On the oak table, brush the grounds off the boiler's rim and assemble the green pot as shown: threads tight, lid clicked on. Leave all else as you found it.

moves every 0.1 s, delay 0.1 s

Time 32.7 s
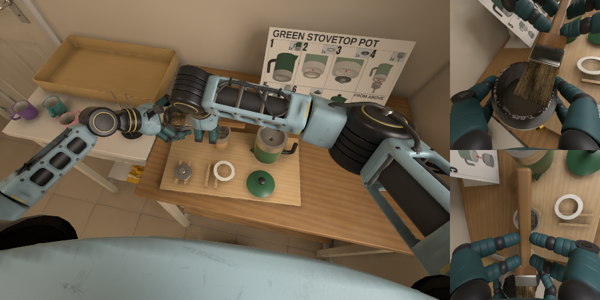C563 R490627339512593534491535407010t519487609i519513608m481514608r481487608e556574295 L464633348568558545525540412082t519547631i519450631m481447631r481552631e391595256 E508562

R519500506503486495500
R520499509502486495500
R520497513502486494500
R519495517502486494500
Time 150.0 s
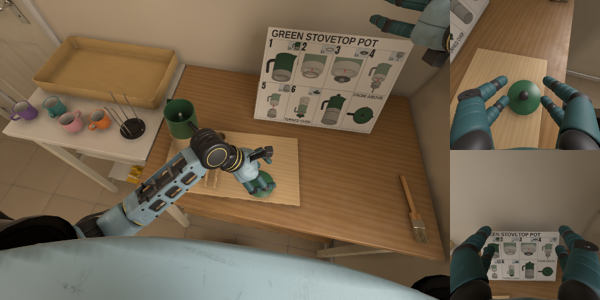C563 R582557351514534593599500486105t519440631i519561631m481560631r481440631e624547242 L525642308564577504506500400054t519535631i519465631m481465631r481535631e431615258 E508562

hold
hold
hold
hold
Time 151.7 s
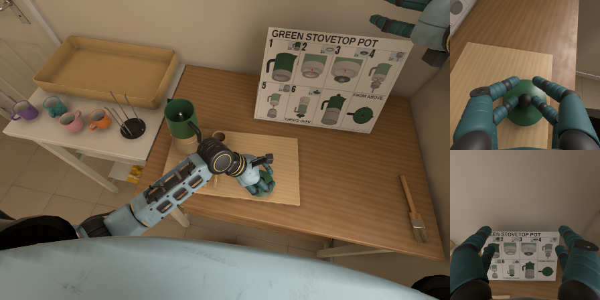C563 R582557351513534593599500486105t519440631i519561631m481560631r481440631e624547242 L527654309565576503505500400011t519516629i519488628m481483629r481516629e433616258 E508562

Li500515492
Lt500497499i500505498m500522490r500478490
Lt500504502i500496502m500513495r500488495
Lt500510503i500487505m500503499r500497499
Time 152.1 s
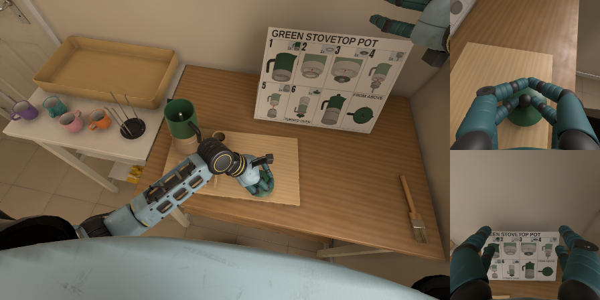C563 R582557351513534593599500486105t519440631i519561631m481560631r481440631e624547242 L527654309565576503505500400000t519509626i519498624m481484629r481516629e433616258 E508562

Lt500512504i500483506m500499501r500502501
Lt500502501i500497502m500510497r500490497
Lt500489496i500514493m500522490r500478490
Lt500483493i500523488m500527486r500474486
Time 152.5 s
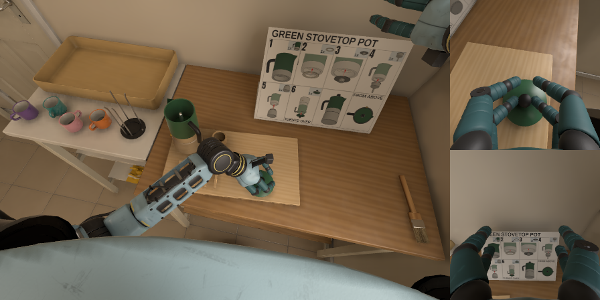C563 R582557351513534593599500486105t519440631i519561631m481560631r481440631e624547242 L527654309565576503505500400018t519519630i519486629m481483630r481517630e433616258 E508562

Li500517491m500526487
Lt500495497i500508495m500525487r500475487
Lt500501501i500499501m500516493r500484493
Lt500508503i500490504m500507497r500494498
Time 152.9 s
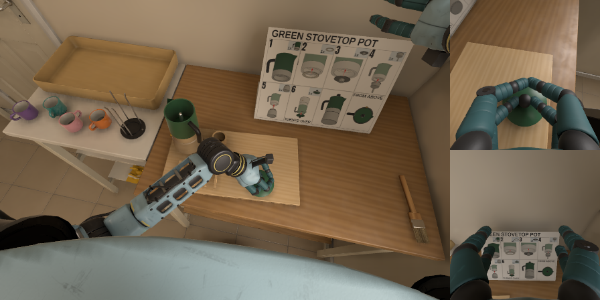C563 R582557351513534593599500486105t519440631i519561631m481560631r481440631e624547242 L527654309565576503505500400000t519510626i519498624m481484630r481516629e433616258 E508562

Lt500513504i500482506m500499500r500502500
Lt500507502i500489504m500504499r500497499
Lt500495498i500506497m500516494r500484494
Lt500484493i500522489m500527487r500473487
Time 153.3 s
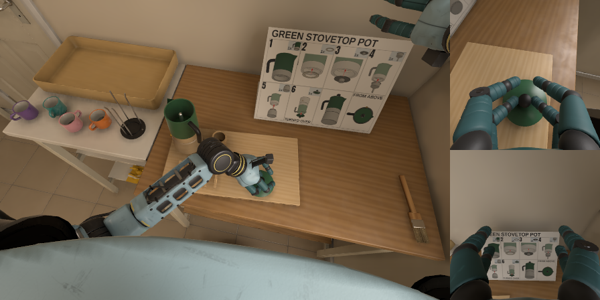C563 R582557351513534593599500486105t519440631i519561631m481560631r481440631e624547242 L527654309565576503505500400015t519518629i519487628m481483630r481517629e433616258 E508562

Lr500474487
Lt500492497i500513494
Lt500498500i500504499m500522490r500479490
Lt500504502i500495503m500513495r500488495
Lt500510504i500486505m500503499r500497499
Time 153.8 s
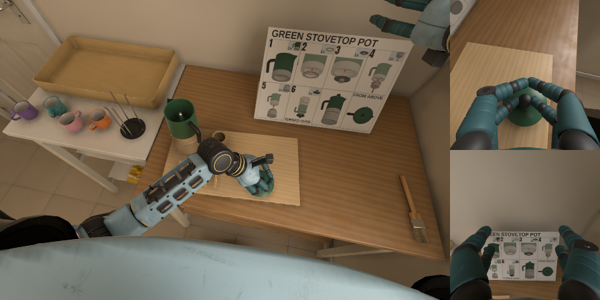C563 R582557351513534593599500486105t519440631i519561631m481560631r481440631e624547242 L527654309565576503505500400000t519511627i519497624m481484630r481516629e433616258 E508562

Lt500512504i500483506m500499501r500502501
Lt500501500i500497501m500510496r500490496
Lt500489495i500515493m500522490r500478490
Lt500484493i500523488m500527486r500474487
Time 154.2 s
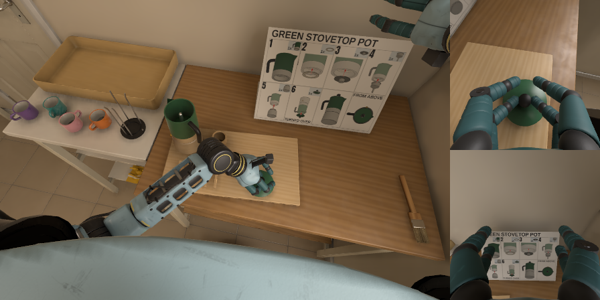C563 R582557351513534593599500486105t519440631i519561631m481560631r481440631e624547242 L527654309565576503505500400008t519515628i519490627m481484630r481516629e433616258 E508562

Lt500489495i500517491m500525487
Lt500495498i500508495m500525487
Lt500501501i500500501m500517493r500483493
Lt500507503i500491504m500508497r500492497
Lt500512504i500482506m500498500r500502500
Lt500507503i500489504m500504499r500497499
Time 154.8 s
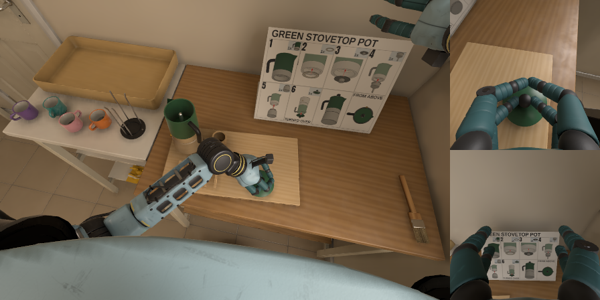C563 R582557351513534593599500486105t519440631i519561631m481560631r481440631e624547242 L527654309565576503505500400000t519512627i519496625m481484630r481516629e433616258 E508562

Lt500495498i500506497m500516493r500484493
L499498500t500484493i500522489m500527487r500473487
L498491500500499500500r500474487
L496481501500498500500t500492497i500512494
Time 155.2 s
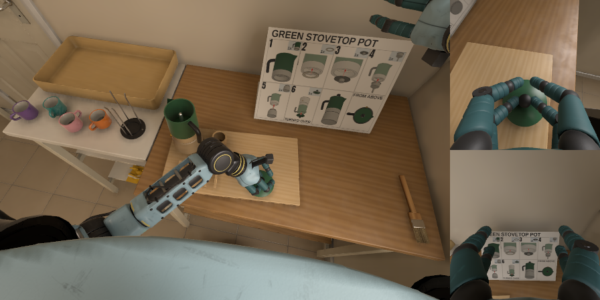C563 R582557351513534593599500486105t519440631i519561631m481560631r481440631e624547242 L527653309565576503505500400000t519509626i519498623m481484629r481515629e433616258 E508562

L491467503500497500500t500498500i500503499m500521491r500480491
L486454505500496500500t500505503i500494503m500512496r500489496
L478445510500496500500t500511504i500486506m500502500r500499500
L471442513500495500500t500512504i500484506m500499501r500502501
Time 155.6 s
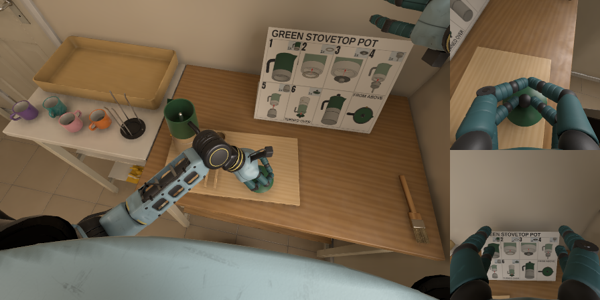C563 R582557351513534593599500486105t519440631i519561631m481560631r481440631e624547242 L525644310564576505508500400000t519511627i519497624m481484630r481516629e431615259 E508562

L464444517500495500500t500500499i500499500m500511495r500489496
L459447520500495500500t500487494i500516491m500523488r500477489
L453452523500495501500t500483493i500522488m500527486r500474487
L450456525500495501500t500489495i500516491m500525487r500475487
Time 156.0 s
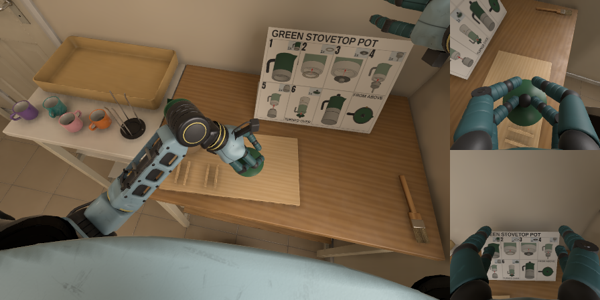C563 R582557351513534593599500486105t519440631i519561631m481560631r481440631e624547242 L512622317564576510515500401000t519511626i519495624m481484629r481516629e426613264 E508562

L446462526500494501500t500495498i500508496
L443466528500494500500t500502501i500499501m500516493r500484493e483491514
L441472529500495500500t500508504i500490505m500506498r500493498
L439477530500495500500t500513504i500483506m500498500r500502500
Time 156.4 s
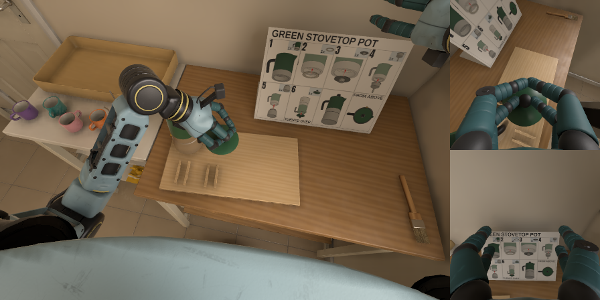C563 R583557351513534593599500486105t519440631i519561631m481560631r481440631e624547242 L493608326563577514522501402000t519511626i519497624m481484629r481516629e419610269 E508562

L438484531500495500500t500507502i500491503m500505498r500495498
L437490530500494500500t500494497i500508496m500517493r500483493e467483506
L440496529500494500500t500484493i500522489m500527487r500474487e467483503
L446500526500495500500t500486494
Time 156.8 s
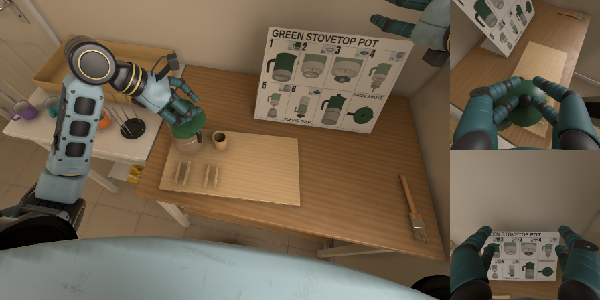C563 R583557351513534593599500486105t519440631i519561631m481560631r481440631e624547242 L471603337562576518528500404007t519515628i519491626m481484629r481516629e409605271 E508562

L458503520500496500500t500493497i500511494
L472504513t500498500i500503499m500520491r500479491
L485502507t500504503i500494503m500511496r500488496
Lt500510504i500485506m500501500r500498500
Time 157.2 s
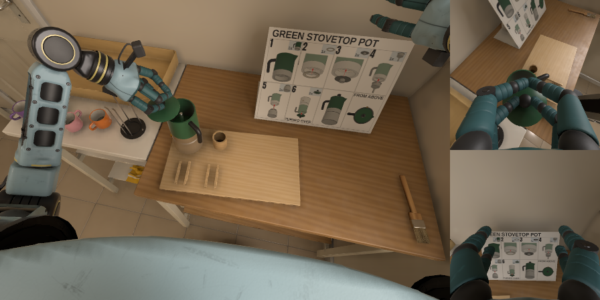C563 R583557351513534593599500486105t519440631i519561631m481560631r481440631e625547242 L458604344562576520532500405000t519510626i519498624m481484629r481516629e405603271 E508562

Lt500511504i500483506m500498501r500501501
Lt500501500i500499501m500511496r500489496
Lt500488495i500517492m500523489r500477489
Lt500484493i500523488m500527486r500474486
